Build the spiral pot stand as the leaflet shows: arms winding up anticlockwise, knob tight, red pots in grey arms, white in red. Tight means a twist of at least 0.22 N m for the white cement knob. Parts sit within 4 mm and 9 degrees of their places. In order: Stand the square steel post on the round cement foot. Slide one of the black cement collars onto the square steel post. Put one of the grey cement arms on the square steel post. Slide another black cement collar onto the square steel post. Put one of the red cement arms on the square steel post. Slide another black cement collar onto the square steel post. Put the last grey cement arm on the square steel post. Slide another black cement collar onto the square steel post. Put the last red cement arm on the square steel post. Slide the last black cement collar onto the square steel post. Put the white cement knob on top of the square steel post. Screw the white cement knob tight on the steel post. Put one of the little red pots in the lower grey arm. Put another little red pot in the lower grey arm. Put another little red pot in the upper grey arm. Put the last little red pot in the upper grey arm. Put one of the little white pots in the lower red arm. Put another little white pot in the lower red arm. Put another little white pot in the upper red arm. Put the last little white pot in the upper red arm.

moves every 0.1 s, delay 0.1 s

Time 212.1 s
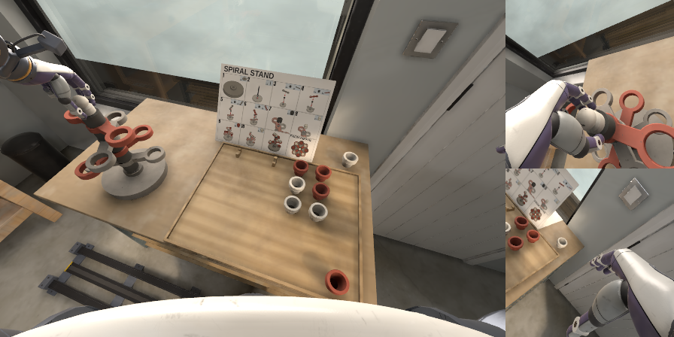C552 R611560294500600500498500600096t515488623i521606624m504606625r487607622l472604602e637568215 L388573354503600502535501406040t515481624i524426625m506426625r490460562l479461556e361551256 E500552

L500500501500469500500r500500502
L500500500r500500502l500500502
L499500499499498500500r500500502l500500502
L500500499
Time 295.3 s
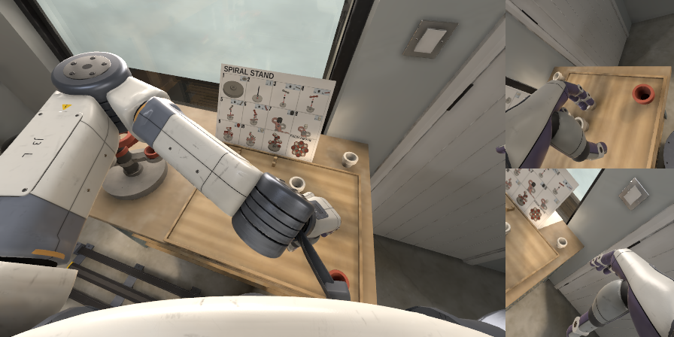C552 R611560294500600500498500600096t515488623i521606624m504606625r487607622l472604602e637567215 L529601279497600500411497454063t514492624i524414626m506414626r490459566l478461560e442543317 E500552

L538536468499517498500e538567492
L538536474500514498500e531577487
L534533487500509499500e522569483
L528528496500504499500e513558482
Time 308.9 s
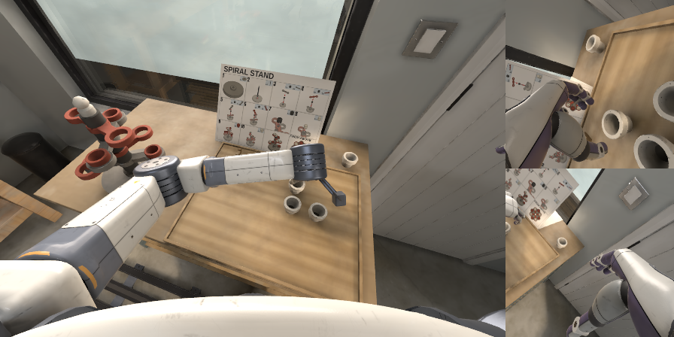C552 R611560294500600500498500600096t515488623i521606624m504606625r487607622l472604602e637568215 L536622338476594525427499432064t515493624i524413625m506413625r490460566l478461559e448589308 E500552

hold
hold
L499509500t500502500i500498500m500498500
L499519500
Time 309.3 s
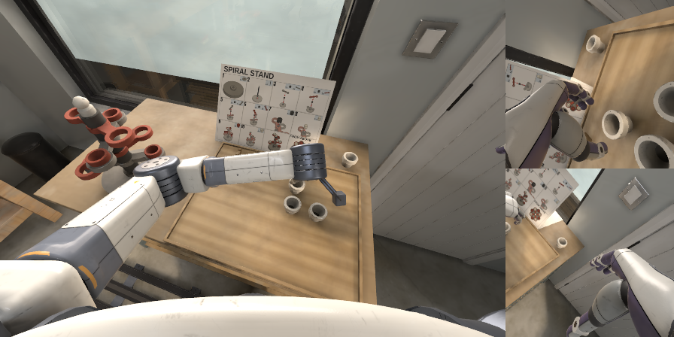C552 R611560294500600500498500600096t515488623i521606624m504606625r487607622l472604602e637568215 L536622338477594525427500432064t515493624i524413625m506413625r490460566l478461559e447589308 E500552

L499527500
L500527500
L500523500
L500518500
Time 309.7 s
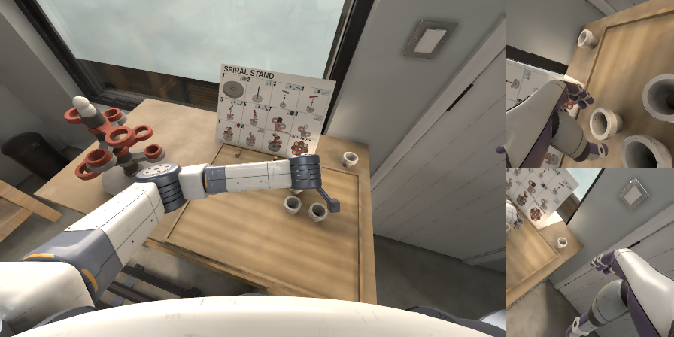C552 R611560294500600500498500600096t515488623i521606624m504606625r487607622l472604602e637568215 L536631338476594524427499432068t515494624i524412625m506412625r490460566l478461559e447593306 E500552

L500510500
hold
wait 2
L500500500t500495500i500505500m500505500
hold
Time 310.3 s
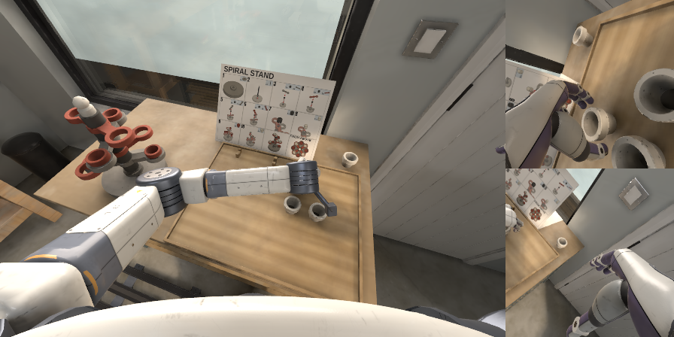C552 R611560294500600500498500600096t515488623i521606624m504606625r487607622l472604602e637568215 L536635338477594525427500432068t515494624i524412625m506412625r490460566l478461559e446595305 E500552

Li500505500m500505500
Lt500496500i500505500m500505500
Lt500496500i500505500m500505500
Lt500496500i500505500m500505500
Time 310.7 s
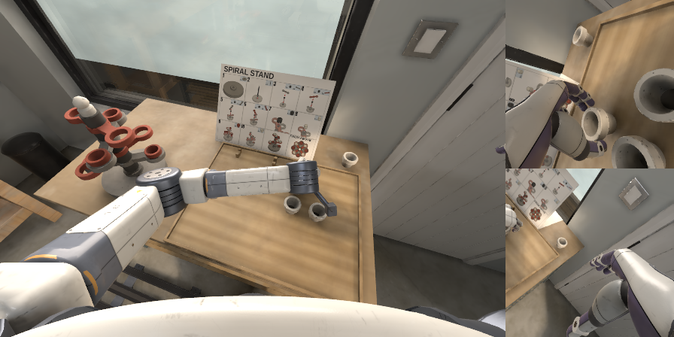C552 R611560294500600500498500600096t515488623i521606624m504606625r487607622l472604602e637568215 L536635338477594525427500432055t515489624i524418625m506418625r490460566l478461559e446595305 E500552

Lt500496500i500505500m500505500
Lt500501500i500505500m500505500
Lt500499500i500501500m500501500
Lt500492499i499502500m500503499r500500499
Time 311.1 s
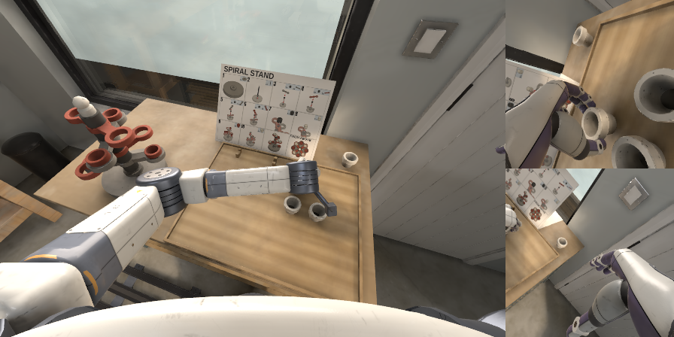C552 R611560294500600500498500600096t515488623i521606624m504606625r487607622l472604602e637568215 L536635338477594525427500432050t515488625i524423625m506423626r490460566l478461559e446595305 E500552

Lt501483498i499504499m500504498r500500497l501499498
Lt501481497i499507499m500507498l501499497
L499492500i499508499m500508498r500500497
L497478501t501483498i499511499m500510498r500500497l501499498
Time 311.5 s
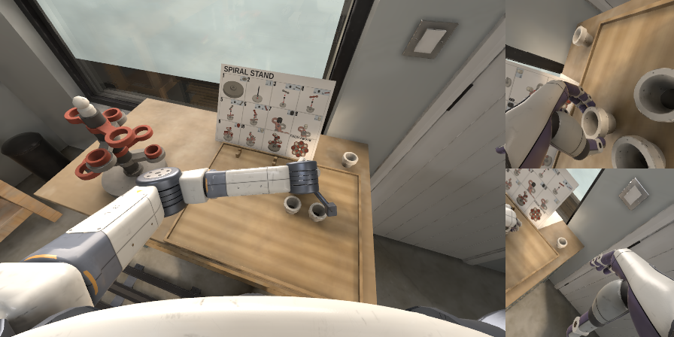C552 R611560294500600500498500600096t515488623i521606624m504606625r487607622l472604602e637568215 L536635338477594524427500432048t515485624i524422625m506422625r490460563l479461557e446595305 E500552

L486467504500498500500l501500498e490485510
L469466509500495500500r500500497l500500498e477484510
L455468513500493500500t501482497i499509498l500500498e465485508
L449471515500493500500t501481497r500499497l500500498
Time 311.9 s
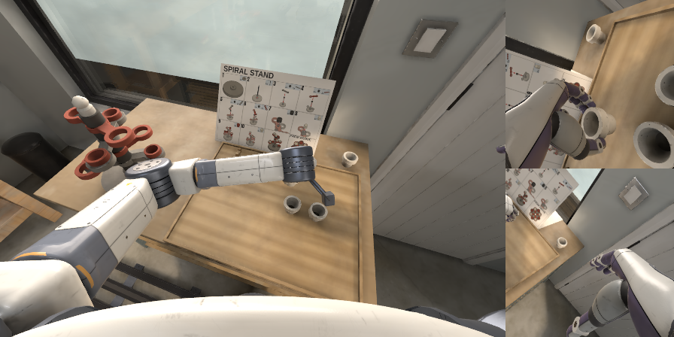C552 R611560294500600500498500600096t515488623i521606624m504606625r487607622l472604602e636567215 L528623340476594524430500429047t515486625i524424626m506424625r490460560l479460554e442591308 E500552

L447471516500492500500
L448472516500492501500m500508498r500499498l500499498
L448471516499492501500
L448472516499492501500
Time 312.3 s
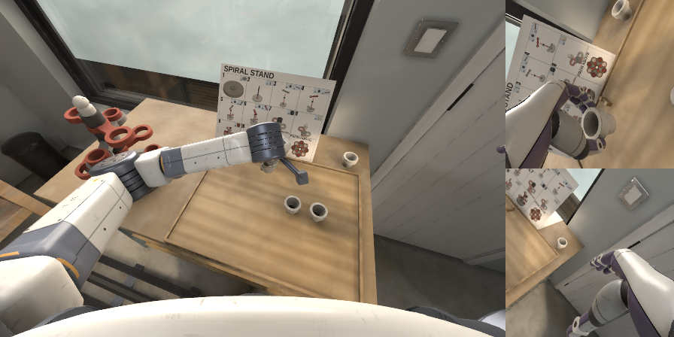C552 R611560294500600500498500600096t515488623i521606624m504606625r487607622l472604602e637567215 L506611346473594521438500422047t515486624i524424625m506424625r490459557l478459552e424585308 E500552

L447472516500492500500r499499499l500499499e461483495
L446473515500492500500e461482493
L446475515500492500500
L445478516500492501500r500498499
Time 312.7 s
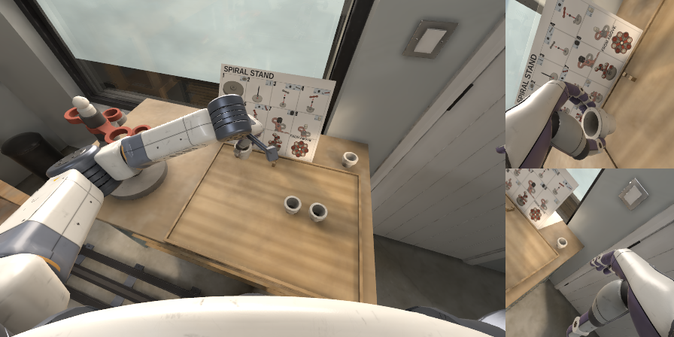C552 R611560294500600500498500600096t515488623i521606624m504606625r487607622l472604602e637568215 L488602351472594518445500416047t515486624i524424625m506424625r490458556l478458551e412581306 E500552

L445481517500491501500
L443484517500491500500
L442487517500491500500
L442490517500491500500
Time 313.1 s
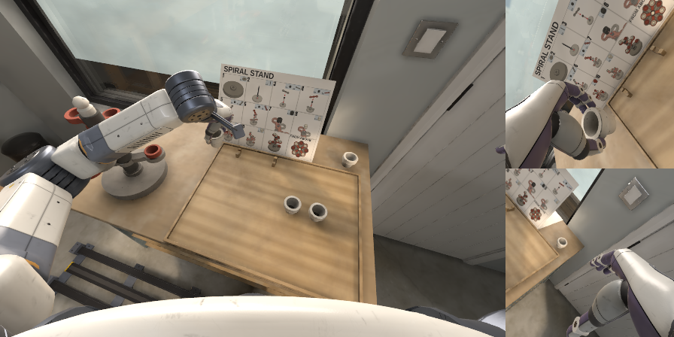C552 R611560294500600500498500600096t515488623i521606624m504606625r487607622l472604602e637568215 L464595357470594515456500410047t515486624i524424625m506424625r490457556l478458551e396575298 E500552

L441494517500491501500e468489479
L441497518500491500500
L441499518500491500500
L441501518500491500500
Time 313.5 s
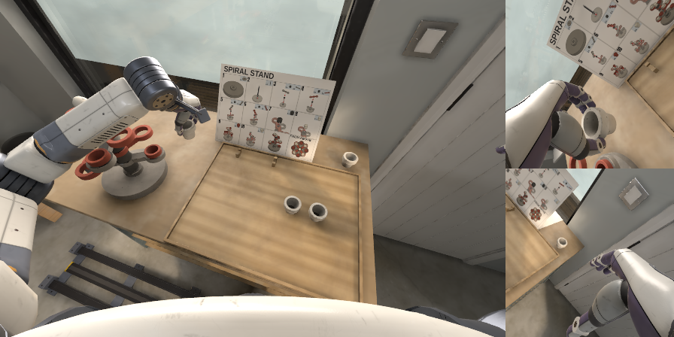C552 R611560294500600500498500600096t515488623i521606624m504606625r487607622l472604602e637568215 L445593363468594511466500406047t515486624i524424625m506424625r490457556l478458551e387572292 E500552

L441503517500491501500
L441503517500491501500
L441504517500491500500
L442504517500492500500
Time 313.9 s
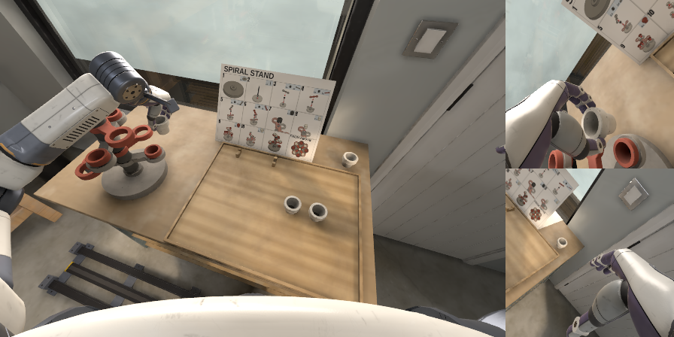C552 R611560294500600500498500600096t515488623i521606624m504606625r487607622l472604602e637568215 L422594369466594507477499403047t515486624i524424625m506424625r490457556l478458551e379571284 E500552

L446503515501492500500
L457502513501494500500
L471501509501495500500
L486500504
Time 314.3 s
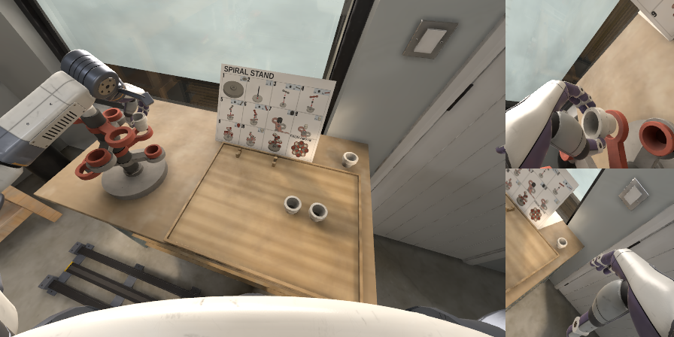C552 R611560294500600500498500600096t515488623i521606624m504606625r487607622l472604602e637568215 L403595374467594504486500401047t515486624i524424625m506424625r490457556l478458551e375570279 E500552

L496500501500499501500e498496499
hold
hold
hold
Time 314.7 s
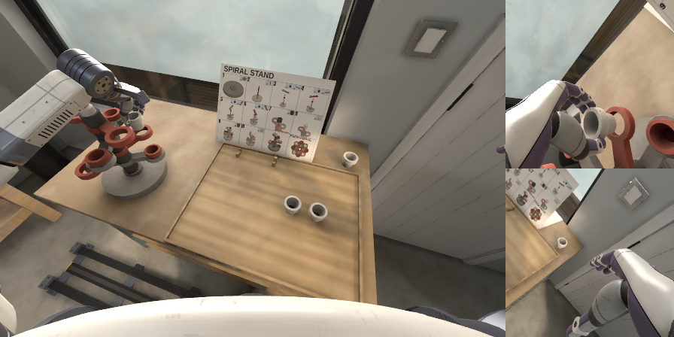C552 R611560294500600500498500600096t515488623i521606624m504606625r487607622l472604602e637567215 L401595374466594504488500401047t515486624i524424625m506424625r490457556l478458551e374568279 E500552

L500507500
L500513500499500499500
L500519500
L500520501
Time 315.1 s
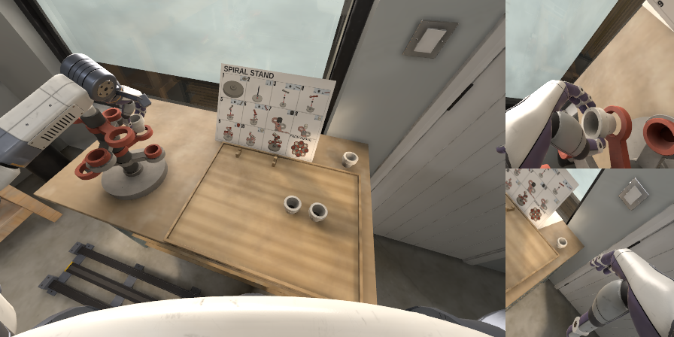C552 R611560294500600500498500600096t515488623i521606624m504606625r487607622l472604602e637567215 L401599374467594503488499401047t515486624i524424625m506424625r490457556l478458551e374570278 E500552

L500520500
L500516500
L500509500
hold
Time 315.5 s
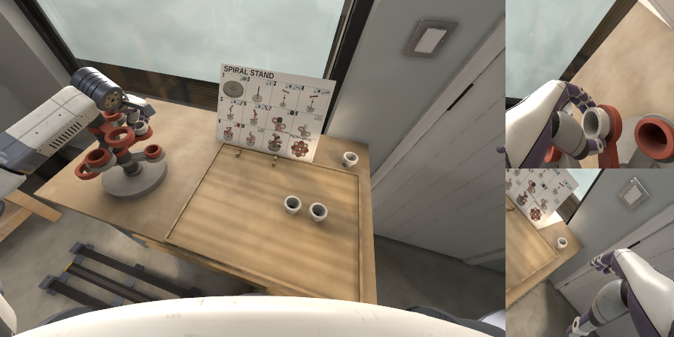C552 R611560294500600500498500600096t515488623i521606624m504606625r487607622l472604602e637567215 L401605374467594503488499401047t515486624i524424625m506424625r490457556l478458551e374572278 E500552

L501500500
hold
hold
L500500500t500490499i500504500m500504499
Lt499500500i500501500m500501500
